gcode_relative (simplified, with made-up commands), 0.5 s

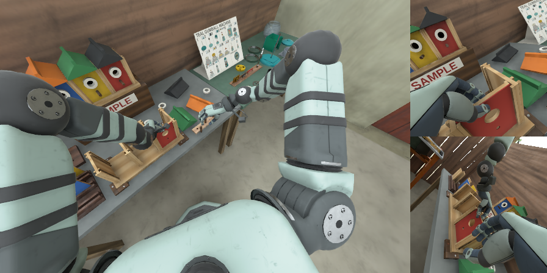R 480 -169 962, 8 33 -94, 19 92 34, 24, tips 13 21 104, 18 58 106, 3 58 105, -10 58 102. L 548 38 923, 21 -43 -88, -95 -32 -7, 5, tips 14 -34 104, 19 -53 106, 4 -51 105, -9 -32 49. Base. Camera 118 -25 1468, 49 -19 -85, -35 -94 0

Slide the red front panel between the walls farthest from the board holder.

T1 G91 G1 X0.0 Y0.0 Z0.0 A0.0 B0.0 C0.0 S24.3
T2 G91 G1 X0.1 Y-0.5 Z-2.3 A0.0 B0.0 C0.0 S9.7
T2 M100 (thumb) -0.8 18.5 6.8
T2 M100 (index) 1.0 -10.4 2.8
T2 M100 (middle) -0.3 -9.7 3.7
